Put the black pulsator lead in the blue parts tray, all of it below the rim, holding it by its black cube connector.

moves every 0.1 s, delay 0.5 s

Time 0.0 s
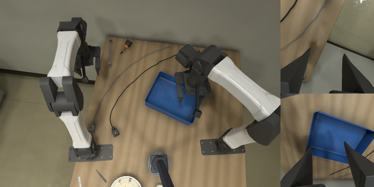C569 R553688312500600498400499493075 L444700347502600499400502494075

hold
R492501499500498501500
R479504497500496502497
R462506493500492504500
R443508487499487506500
R428509484500484509500
R419509481499484511496
R416510479499485512500
R415512477498487513497
R416514476498489513500
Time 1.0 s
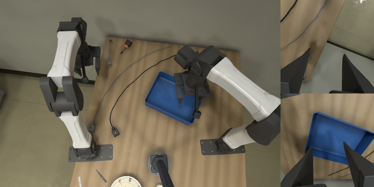C569 R551688310500600497401500490072 L444700347502600499400502494075

R416515475497490513497
R416515474497491513500
R415515472496492513496
R416516471496493514500
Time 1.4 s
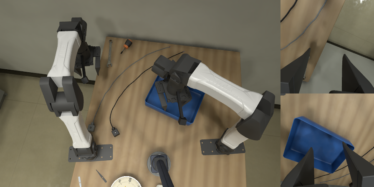C569 R533691305496600496404495472068 L444700347502600499400502494075

R418519470495494513500
R420523470494495513500
R422527471494496512500
R432531475494497510500
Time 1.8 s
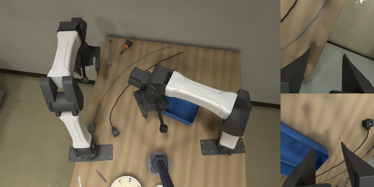C569 R512696298488599493409486461062 L444700347502600499400502494075

R446533479495497506497
R463528484495498504497
hold
R486509493
